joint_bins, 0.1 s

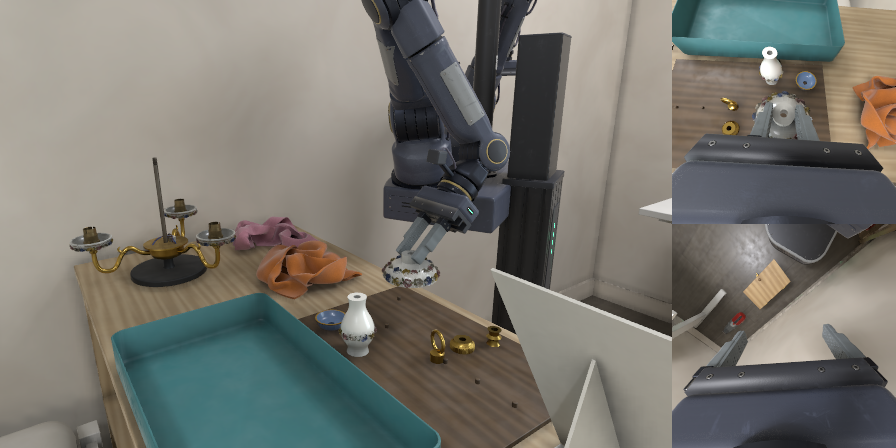R joints 49 -35 -24 119 -20 74 -9, 41 -439 346, 0 0 -100, 87 50 0, 110. L joints 110 31 -33 132 103 74 16, -66 511 138, 33 64 -70, 89 -47 0, 31. Torso joints 573. Base. Camera -373 1233 430, 51 -81 -29, -85 -53 -2

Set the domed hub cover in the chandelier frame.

128 128 128 128 128 128 128 255 120 118 128 116 116 121 145 0 128 128 128 128
